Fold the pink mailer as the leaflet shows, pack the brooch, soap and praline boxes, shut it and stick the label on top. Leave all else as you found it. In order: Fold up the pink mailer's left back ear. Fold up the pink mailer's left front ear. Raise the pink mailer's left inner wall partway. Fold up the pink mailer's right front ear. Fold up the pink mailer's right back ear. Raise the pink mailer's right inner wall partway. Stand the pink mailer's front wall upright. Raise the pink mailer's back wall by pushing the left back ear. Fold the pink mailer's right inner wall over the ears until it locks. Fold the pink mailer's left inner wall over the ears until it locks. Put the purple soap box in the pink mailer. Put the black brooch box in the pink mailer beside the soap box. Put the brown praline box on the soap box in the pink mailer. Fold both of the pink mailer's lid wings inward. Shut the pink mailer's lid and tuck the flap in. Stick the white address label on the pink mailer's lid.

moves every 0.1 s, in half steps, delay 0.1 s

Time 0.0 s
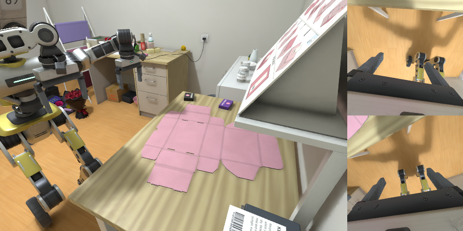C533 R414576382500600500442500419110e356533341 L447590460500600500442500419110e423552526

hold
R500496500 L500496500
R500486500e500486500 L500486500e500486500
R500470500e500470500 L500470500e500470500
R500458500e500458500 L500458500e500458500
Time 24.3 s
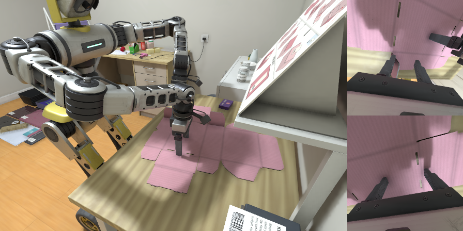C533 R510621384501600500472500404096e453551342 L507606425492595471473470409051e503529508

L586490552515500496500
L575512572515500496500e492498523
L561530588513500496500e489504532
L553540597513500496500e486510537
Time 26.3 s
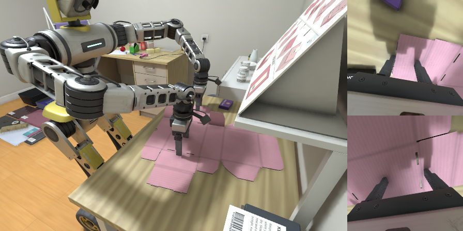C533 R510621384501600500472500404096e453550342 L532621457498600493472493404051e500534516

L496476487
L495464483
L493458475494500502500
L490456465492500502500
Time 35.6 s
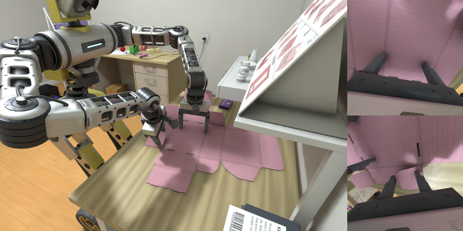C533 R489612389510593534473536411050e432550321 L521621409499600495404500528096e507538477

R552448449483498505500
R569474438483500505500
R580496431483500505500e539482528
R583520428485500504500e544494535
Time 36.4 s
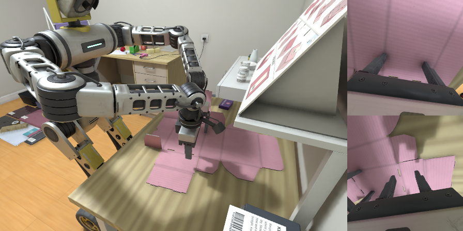C533 R520613361503599512472513405050e450546336 L521621409499600495404500528096e507538477

R545544462492500500500
R525542478
R510536493498500501500
R504524499
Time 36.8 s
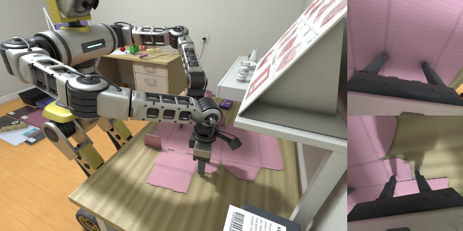C533 R526621356502600509472509404050e455551344 L521621409499600495404500528096e506538477

hold
hold
R505506511
R506506519500502500500 L495528504
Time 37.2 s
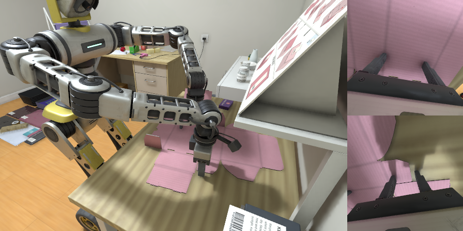C533 R526621356502600508472508404050e455551344 L521621409499600495404500528096e506538477

R507506523
R505504517
R504496513
R504482515
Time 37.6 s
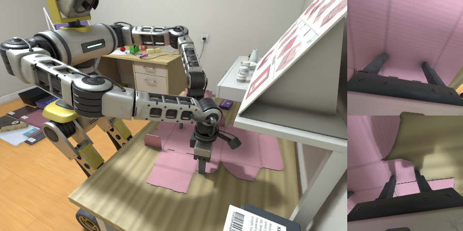C533 R526621358502600507471507405051e456551345 L521621409499600495404500528096e507538477

R506468519508500498500
R508458527512500497500
R511456536519498494500
R511462538525498493500
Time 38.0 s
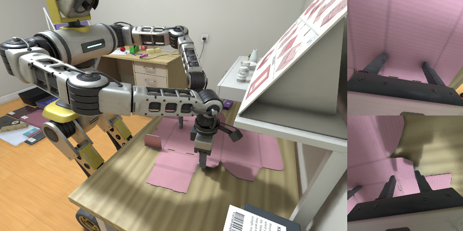C533 R527612361504599512471513405051e455547343 L521621409499600495404500528096e507538477

R502486506531498493500e480504473
R491516469533500492500e468522461
R488540460535500490500e465538464
R492544473533500491500
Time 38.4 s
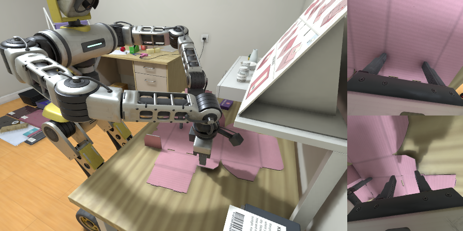C533 R526613358510593534473536411050e449551337 L521621409499600495404500528096e507538477

R500530494527500492500
R507510510521500494500
R510488528519500494500
R515476544517500495500
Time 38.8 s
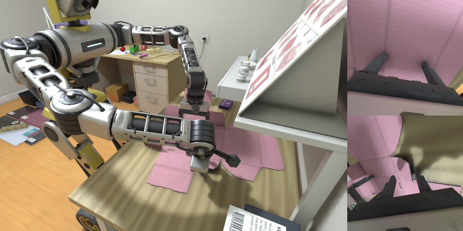C533 R526616359515585550476552418050e448556336 L521621409499600495404500528096e506538477

R519472557504500499500
R523476572488500503500
R522490569479500506500
R519510557479500506485
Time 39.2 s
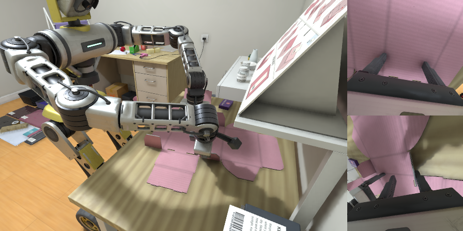C533 R530610372514588545475548416050e452553341 L521621409499600495404500528096e507538477

R514532540487500506500
R511542524497500503475
R505536509
R504534505e500508506
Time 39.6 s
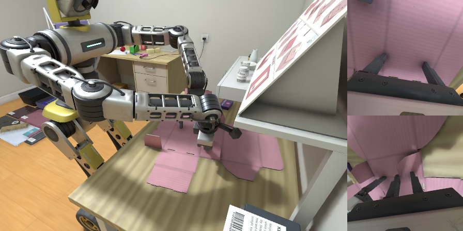C533 R532614378512591540474541413027e455554347 L521621409499600495404500528096e506538477

R503534503
R500524500502500499522
R490480495494502502500
R473444487485502504500
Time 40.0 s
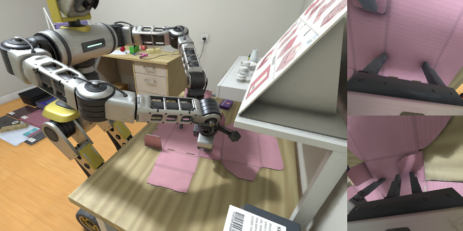C533 R531616379511592538473539412050e455553346 L521621409499600495404500528096e507538477

R453436482483500505500
R433450476483500505500
R420472461485500506500
R415492445485500506500e441478434
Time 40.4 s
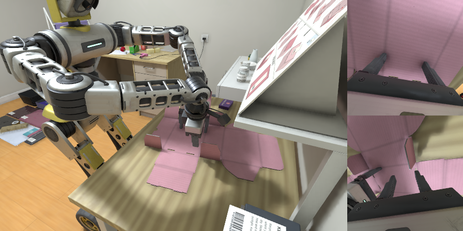C533 R518605373509596526472527408050e447545332 L521621409499600495404500528096e507538477

R427514428487500506500e444482443
R443528412487500506500e445492454
R451538402487498506500
R454542401487498506500
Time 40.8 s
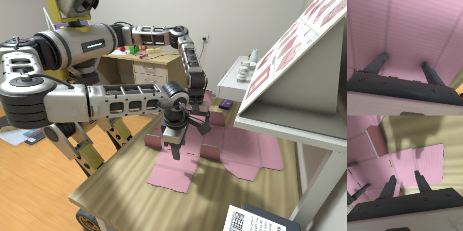C533 R504609355505599515472516406050e435543321 L521621409499600495404500528096e507538477

R460542412489500505500
R471538429491500505500
R484534459494500502500
R494530481496500501500
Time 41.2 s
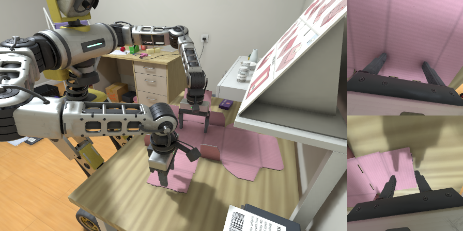C533 R497617340503600509471510405050e428546317 L521621409499600495404500528096e507538477

R499528496
R502526499
hold
R502506499
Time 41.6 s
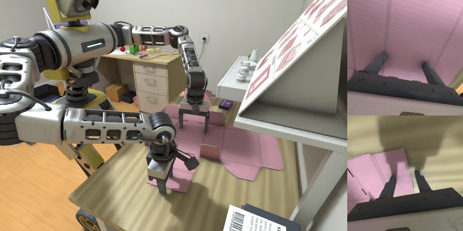C533 R496621340502600508471508405050e428548318 L521621409499600495404500528096e507538477

hold
hold
R508506512
R512506521 L497528503
R514506525
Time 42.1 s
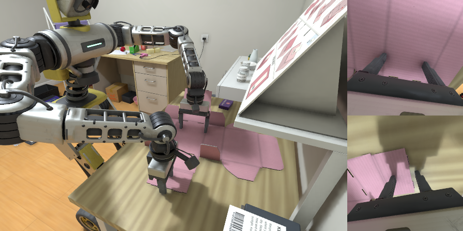C533 R497621341502600507471508405050e429548318 L521621409499600495404500528096e507538477

R510504520e510496505
R506498513
R506488513504498499500
R506474515
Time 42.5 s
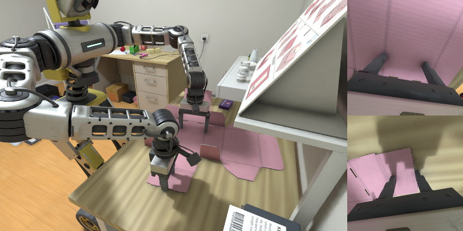C533 R498620343502600507471507404051e430547319 L521621409499600495404500528096e507538477

R508464519
R510458526506500498500
R512456534508500498500
R514460542512498497500
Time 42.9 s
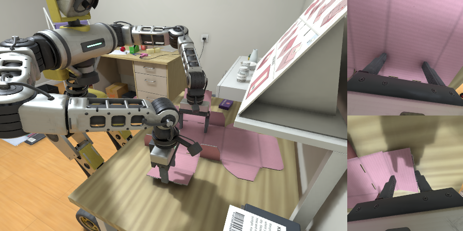C533 R498611345503600508471508405051e430543318 L521621409499600495404500528096e507538477

R514468540517498495500
R502498501529498492500
R491528461536498489500
R488550451540500488500
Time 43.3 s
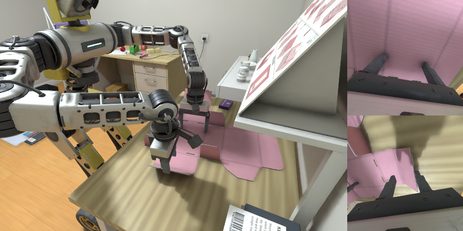C533 R498610345507597524473525407050e425545316 L521621409499600495404500528096e506538477

R495554468536500489500
R499538490529500492500e487526498
R505512511521500494500
R512486534513500496500
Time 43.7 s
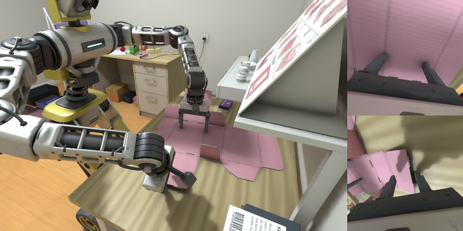C533 R497617342513588545475547415050e420551315 L521621409499600495404500528096e507538477

R517474551504500501500
R522478569483500507500
R525492578464500511500
R522500567456500513500
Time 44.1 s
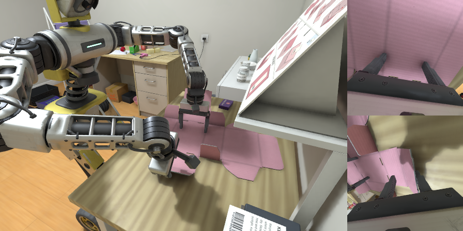C533 R501613354510593535474537411050e427548317 L521621410499600495404500528096e507538477

R517500551460500512500
R514484533473500508500
R509464524488500503500e525472516
R512452534502500499500e515472508
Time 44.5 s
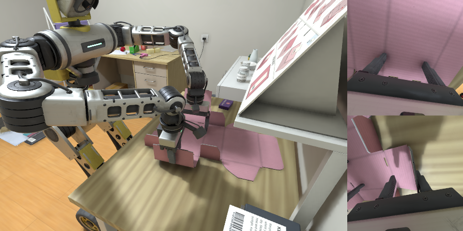C533 R503608362504599515472515405051e437543323 L521621410499600495404500528096e507538477

R516448547508500498504
R521454565512498497500
R525460578512498497505
R522478581510500497500
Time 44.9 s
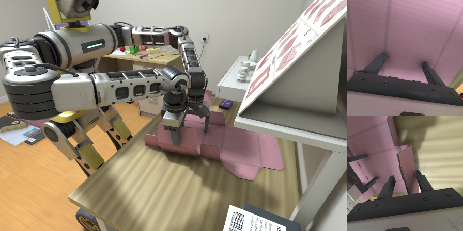C533 R507598374506598520473521406060e442539327 L521621410499600495404500528096e507538477

R508490579
R466494562504500501500e500492500
R422490541502500499476e471488473
R400490527499500498500e460488462
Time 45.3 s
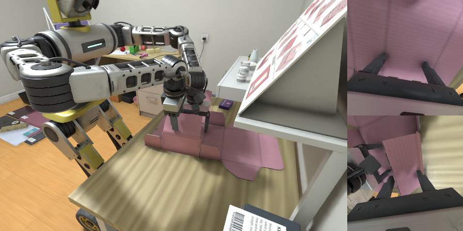C533 R500595388507597522473524407046e443538327 L521621410499600495404500528096e507538477

R402496520494502495500e458488464
R415522494476504482500e465486473
R434538465459504468500
R453544460459504468500
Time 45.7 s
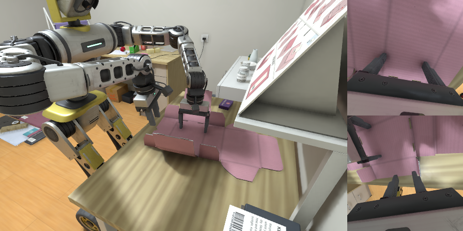C533 R481598387521598505473511404036e435535321 L521621409499600495404500528096e507538477

R474542468468504476500
R494540481482502487500
R508540491
R513538494
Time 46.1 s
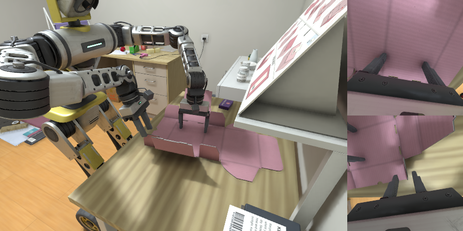C533 R478607382533594490472500404036e436538322 L521621409499600495404500528096e507538477

R515536496
R510522497
R504510499
R502502499
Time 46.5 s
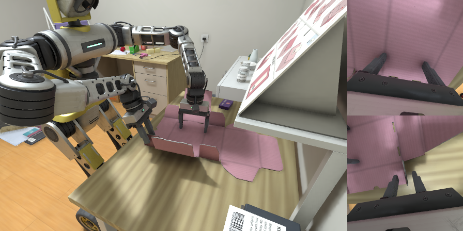C533 R479612382533594490472500404036e436541322 L521621409499600495404500528096e507538477

hold
hold
hold
R504502499
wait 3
